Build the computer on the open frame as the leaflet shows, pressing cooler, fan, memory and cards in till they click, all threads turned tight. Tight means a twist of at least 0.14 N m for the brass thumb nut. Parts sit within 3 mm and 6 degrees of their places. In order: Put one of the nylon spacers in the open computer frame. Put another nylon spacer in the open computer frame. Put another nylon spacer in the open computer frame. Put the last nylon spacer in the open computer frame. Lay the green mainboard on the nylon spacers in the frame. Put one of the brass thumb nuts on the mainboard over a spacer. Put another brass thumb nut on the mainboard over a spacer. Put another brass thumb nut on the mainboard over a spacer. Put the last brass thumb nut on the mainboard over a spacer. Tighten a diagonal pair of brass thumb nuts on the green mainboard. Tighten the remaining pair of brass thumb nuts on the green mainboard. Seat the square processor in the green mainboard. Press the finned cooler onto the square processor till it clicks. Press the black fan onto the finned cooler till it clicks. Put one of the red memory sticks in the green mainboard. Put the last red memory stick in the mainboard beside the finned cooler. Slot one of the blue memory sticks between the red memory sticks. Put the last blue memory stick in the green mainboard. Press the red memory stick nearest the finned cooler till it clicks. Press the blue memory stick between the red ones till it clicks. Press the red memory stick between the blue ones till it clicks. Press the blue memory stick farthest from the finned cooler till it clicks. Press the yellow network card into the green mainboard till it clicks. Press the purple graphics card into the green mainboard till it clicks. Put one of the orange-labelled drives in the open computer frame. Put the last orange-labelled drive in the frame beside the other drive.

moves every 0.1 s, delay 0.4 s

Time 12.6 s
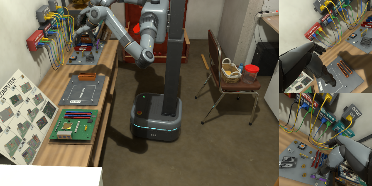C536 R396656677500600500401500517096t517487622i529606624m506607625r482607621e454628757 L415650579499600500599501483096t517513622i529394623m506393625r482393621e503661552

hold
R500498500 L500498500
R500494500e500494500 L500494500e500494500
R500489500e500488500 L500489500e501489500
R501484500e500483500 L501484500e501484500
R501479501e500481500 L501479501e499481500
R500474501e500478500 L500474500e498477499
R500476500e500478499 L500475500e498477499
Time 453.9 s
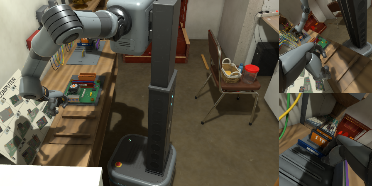C536 R392708708480598508498491600005t517536624i524557626m506557625r487540567e472642627 L403678460499600500469499405016t517476608i526431609m506456575r487460566e443561418

Rt504527488i499485494m500489494
Rr500500497
Ri499484493r500500497
Rt503525489r500500497
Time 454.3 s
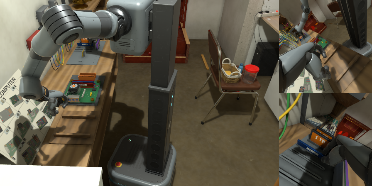C536 R392708709480598508498491600002t517536624i524555625m506555625r487540566e472642627 L403678460499600500469499405016t517476608i526431609m506456575r487460566e443561418

Rr500500497
R500499500
R500494500r500501497
R500488500
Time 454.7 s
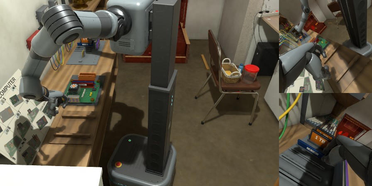C536 R392708709480598508498491600001t517538623i524555625m506555624r487540562e472642627 L403678460499600500469499405016t517476608i526431609m506456575r487460566e443561418

R500482499
R501479497r500501499
R501478494
R503481489
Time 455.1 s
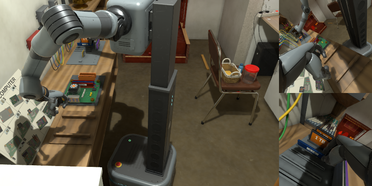C536 R392707709480598508498491600001t516538623i524555625m506554624r487541559e473642627 L403678460499600500469499405016t517476608i526431609m506456575r487460566e443561418

R505484479
R508488468
R510493458e526516484
R512498450
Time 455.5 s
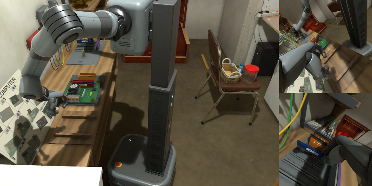C536 R392699707480598509498491600001t516538623i524555625m506555624r487542557e476644627 L403678460499600500469499405016t517476608i526431609m506456575r487460566e443561418

R512501448500500499500
R512501447
R512501447
R513501446500499499500e522509476
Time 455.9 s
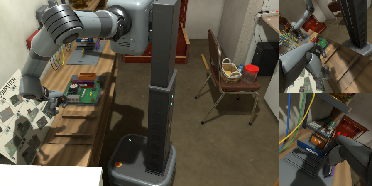C536 R396693695480598509498491600001t516538623i524555625m506555624r487542557e486649622 L403678460499600500469499405016t517476608i526431609m506456575r487460566e443561418

R513500447e521507477
R513500447e519506475
R512501447e519504483
R512501447e519501490
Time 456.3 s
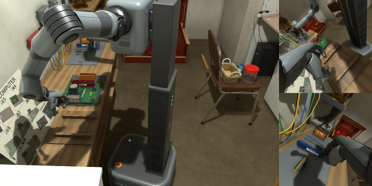C536 R401693672480598509498490600001t516538623i524555625m506555624r487542557e496656611 L403678460499600500469499405016t517476608i526431609m506456575r487460566e443561418

R513501447499500499500e518501490
R513501447e515500491
R513501447e513500492
R513501447500499499500e511500490
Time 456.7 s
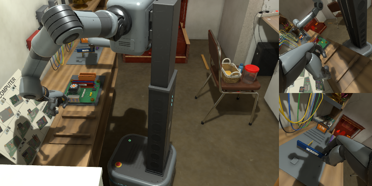C536 R407693650481598509497490599001t516538623i524555625m506555624r487542557e505658602 L403678460499600500469499405016t517476608i526431609m506456575r487460566e443561418

R512501447e508500492
R512501447t505525490m500489494r500501499e506499493
R513500447e504500488
R513501447499500499500e504501482
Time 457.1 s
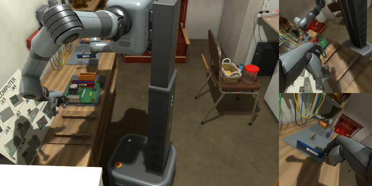C536 R413693627482598509497490599001t516538623i524555625m506555624r487542557e512658598 L403678460499600500469499405016t517476608i526431609m506456575r487460566e443561418

R513501448
R512500448
R513500448500499499500
R513500449
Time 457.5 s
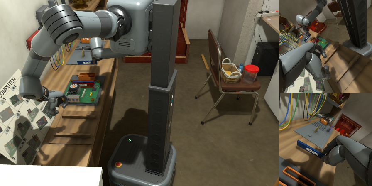C536 R418693604482598509496490599001t517538623i524555625m506554624r486543556e515658594 L403678460499600500469499405016t517476608i526431609m506456575r487460566e443561418

R512502452
R510504457
R507508473
R503510489
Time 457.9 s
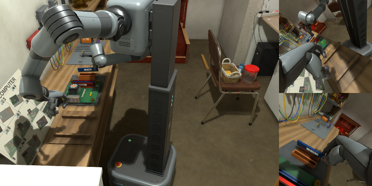C536 R424694582483598509496490599001t517538624i524555625m506554624r486543556e516658584 L403678460499600500469499405016t517476608i526431609m506456575r487460566e443561418

R501508498
hold
hold
hold
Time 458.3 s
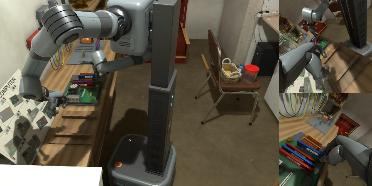C536 R428695564484598509496490599001t517538624i524555625m506554624r486543556e516657575 L403678460499600500469499405016t517476608i526431609m506456575r487460566e443561418

R501502500499501500500
R502505500499502501500
R502506500499502502500
R502505500
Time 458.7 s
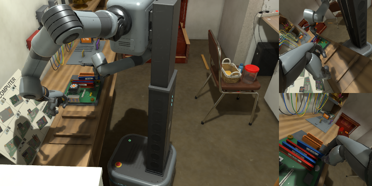C536 R428697564484598508496491599001t517538624i524555625m506554624r486543556e517657575 L403678460499600500469499405016t517476608i526431609m506456575r487460566e443561418

R502503500499501501500
hold
R500500500500500500500
hold
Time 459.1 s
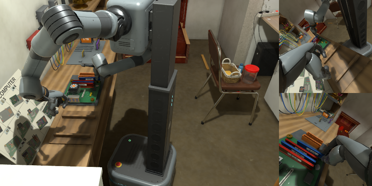C536 R429699564483598508498492600001t517538624i524555625m506554624r486543556e517657575 L403678460499600500469499405016t517476608i526431609m506456575r487460566e443561418

hold
R500501500
R500503500
R500504501501499501500
R500504501
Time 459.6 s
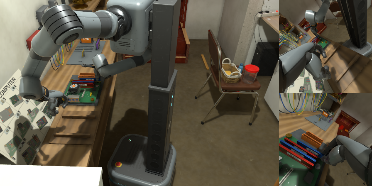C536 R429700564482598507499492600001t517538624i524555625m506554624r486543556e518657575 L403678460499600500469499405016t517476608i526431609m506456575r487460566e443561418

R500502500500500500500
hold
hold
hold
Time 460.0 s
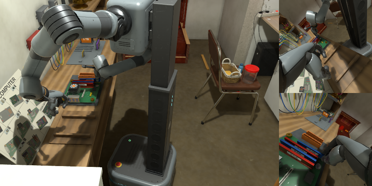C536 R429701564481598508498492600001t517538624i524555625m506554624r486543556e518657575 L403678460499600500469499405016t517476608i526431609m506456575r487460566e443561418

hold
Rt502515495i499491497m500494497
Rt500501500i500499500m500499500
Rt500499500i500501500m500501500
Rt500499500i500501500m500502500
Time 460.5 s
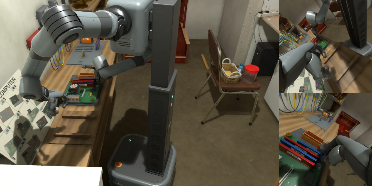C536 R429702564482598508498492600001t517538624i524555625m506554624r486543556e518657575 L403678460499600500469499405016t517476608i526431609m506456575r487460566e443561418

Rt500499499i500502499m500502499
Rt500498500i500503500m500503500
Rt500495499i501506499m500505500r500499503
Rt500497500i500504500m500504500r500499505
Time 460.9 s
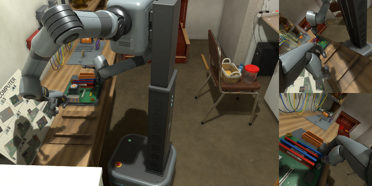C536 R429702564482598508498492600004t516535624i524557626m506556625r486543556e518657575 L403678460499600500469499405016t517476608i526431609m506456575r487460566e443561418

Rr500499505
Rr500499505
R503500500r500499505
R508501500r500499504
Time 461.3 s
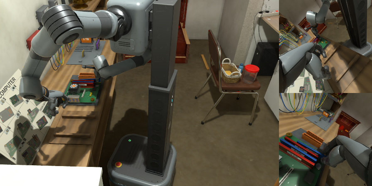C536 R429702564482598508498492600012t516532623i525561625m506560624r487542558e518657575 L403678460499600500469499405016t517476608i526431609m506456575r487460566e443561418

R514501500r500499503
R521501500
R523501498499502501500
R518503495496506503500
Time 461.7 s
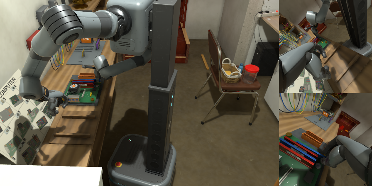C536 R430702564482598508498492600014t516531624i525562625m506562624r487541564e518657575 L403678460499600500469499405016t517476608i526431609m506456575r487460566e443561418

R510504492494510505500
R505504491493512506500
R501504493494511505500
R495502496497506503500
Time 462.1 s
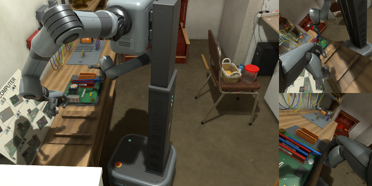C536 R438702563480598507500493600014t516531624i525562625m506562624r487540567e525655577 L403678460499600500469499405016t517476608i526431609m506456575r487460566e443561418

R490500499
R487500501
R486500501
R485500500e485505501
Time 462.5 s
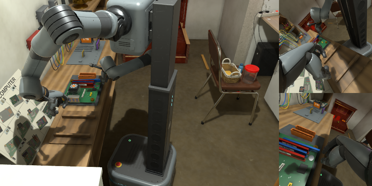C536 R440704560474596502516503599014t516531624i525562625m506562624r487540567e529653572 L403678460499600500469499405016t517476608i526431609m506456575r487460566e443561418

R486500500e484506506
R487500501i500499500e484506507
R489500501e486504506
R491500501i500499499e488504506
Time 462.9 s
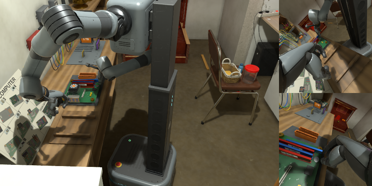C536 R434704560473596502516503599014t516531624i525562625m506562624r487540567e524654570 L403678460499600500469499405016t517476608i526431609m506456575r487460566e443561418

R495498500e493502505
R502495500e500501503
R506489500i500501500e505499502
R506481500
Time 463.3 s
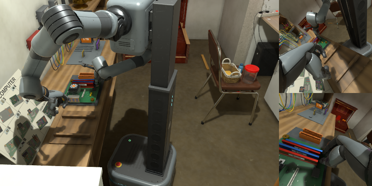C536 R429704560473596502516503599013t516531624i525561625m506562624r487540567e518657573 L403678460499600500469499405016t517476608i526431609m506456575r487460566e443561418

R503477500
R501481500
R500488500
R500495500
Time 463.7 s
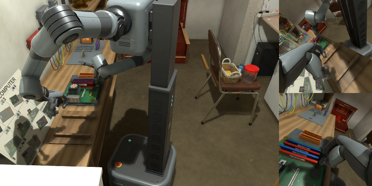C536 R429700560473596501516503599013t516531624i525561624m506562624r487540567e517657575 L403678460499600500469499405016t517476608i526431609m506456575r487460566e443561418

hold
hold
hold
hold
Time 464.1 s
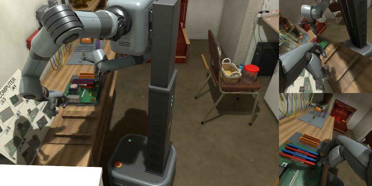C536 R430694560473596501516503599014t516531624i525562624m506562624r487540567e518657574 L403678460499600500469499405016t517476608i526431609m506456575r487460566e443561418

hold
hold
hold
hold
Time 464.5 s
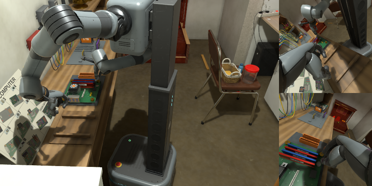C536 R430694560473596501516503599014t516531624i525562624m506562624r487540567e518657574 L403678460499600500469499405016t517476608i526431609m506456575r487460566e443561418

hold
hold
hold
hold
